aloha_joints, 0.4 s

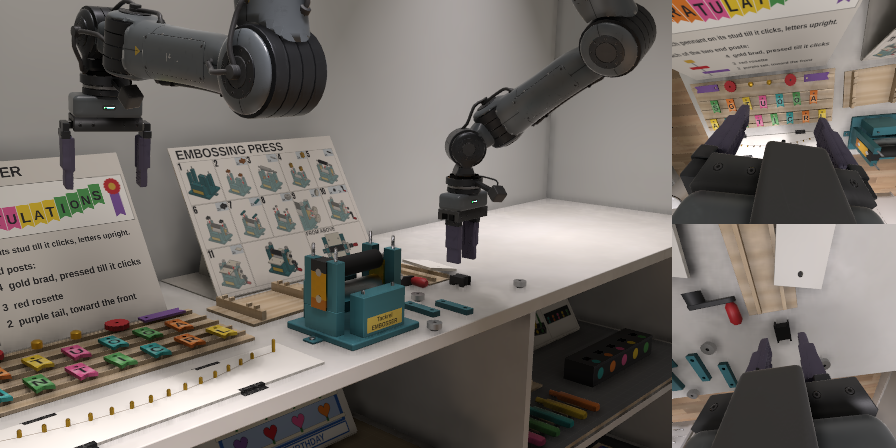R joints -24 26 5 86 -46 -53 45, 228 -402 60, 0 0 -100, 2 -100 0, 39. L joints -9 0 1 112 -2 -97 -15, 400 246 253, 10 0 -99, -29 -96 -3, 94. Torso joints 786. Base. Camera -635 790 413, 70 -69 -20, -70 -71 1
[-0.152, -0.007, 0.012, 1.951, -0.042, -1.695, -0.265, 1.00, -0.425, 0.461, 0.096, 1.509, -0.808, -0.917, 0.783, 0.42, 0.786, 0.000, 0.000, 0.000]

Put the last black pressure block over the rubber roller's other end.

[-0.152, -0.007, 0.012, 1.951, -0.042, -1.695, -0.266, 1.00, -0.406, 0.459, 0.052, 1.447, -0.731, -0.883, 0.740, 0.42, 0.786, 0.000, 0.000, 0.000]
